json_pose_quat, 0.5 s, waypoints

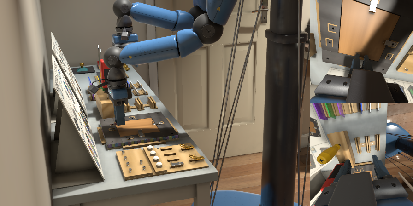R 475 -139 185, -1 0 -100, -99 -16 1, 64. L 520 130 54, -1 0 -100, -19 98 1, 13. Base. Camera 525 1508 585, -9 -94 -33, -99 11 -5
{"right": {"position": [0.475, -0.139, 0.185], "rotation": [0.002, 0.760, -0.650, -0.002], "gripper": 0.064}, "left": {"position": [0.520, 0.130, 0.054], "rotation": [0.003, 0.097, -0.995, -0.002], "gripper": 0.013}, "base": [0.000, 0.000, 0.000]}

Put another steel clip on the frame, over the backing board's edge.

{"right": {"position": [0.474, -0.139, 0.185]}, "left": {"position": [0.523, 0.125, 0.041], "rotation": [0.001, 0.062, -0.998, 0.001], "gripper": 0.000}}
